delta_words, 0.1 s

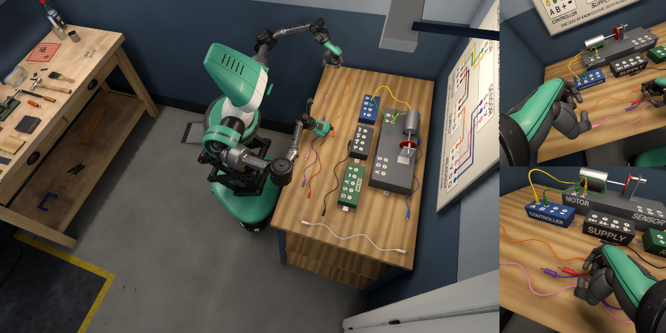R 242 1315 968, 13 88 46, 94 4 -35, 8, tips 18 30 107, 18 64 108, 6 43 74, -9 40 66, -21 39 60. L 292 1119 1195, -11 94 -32, -96 -3 27, 9, tips 17 -30 106, 18 -64 108, 7 -43 74, -10 -40 66, -22 -39 60. Base. Camera 1347, -10 86 50, 99 11 0

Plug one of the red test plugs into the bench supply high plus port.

R right 10 down 16 away 11 tipaway 0 open 1t500500500i500500500m500500500r500500500l500500500 L right 0 open 1t500501500i500500500m500501500r500500500l500500500 B500500500
